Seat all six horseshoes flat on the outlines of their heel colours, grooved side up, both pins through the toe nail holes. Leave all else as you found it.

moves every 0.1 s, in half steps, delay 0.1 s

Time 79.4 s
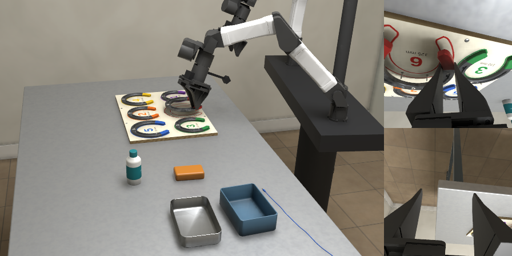C526 R544668788459590486526497404075 L500685666471592476564500423018

L473480504
L473484499
L476486501501498516500
L476484504
hold
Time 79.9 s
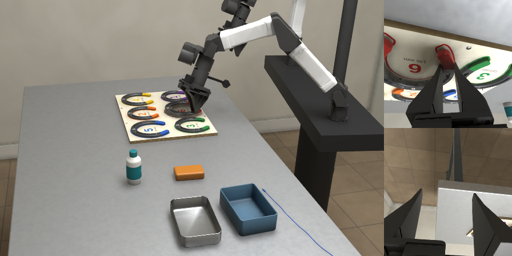C526 R544668788459590486526497404075 L500689666470592476564501423018

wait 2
L472474503503498514500
L470480504503498511500
L479490504503498506500
L489498500500498503518
L493498501500498503500
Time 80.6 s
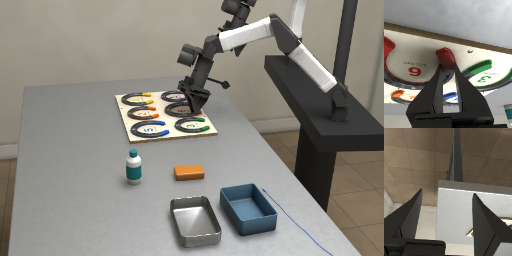C526 R544668788459590486526497404075 L500690666472593476565500424018

L492500497
hold
hold
hold
L510480501500502500500
L524462504500504500539
